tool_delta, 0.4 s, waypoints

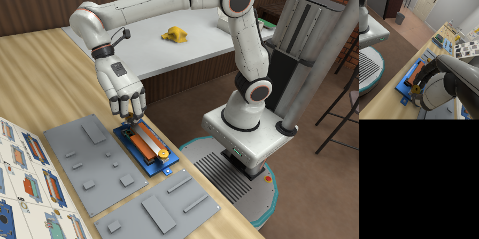R -99 545 607, 1 100 -1, 73 -2 -69, 24, tips 21 42 177, 34 88 178, 9 88 178, -14 57 94, -30 56 85. Base. Camera 616, 8 67 74, 99 -12 0

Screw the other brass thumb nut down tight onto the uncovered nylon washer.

R501500500500499546496t500502500i499495500m499497500r500500500l500500500 B500500500
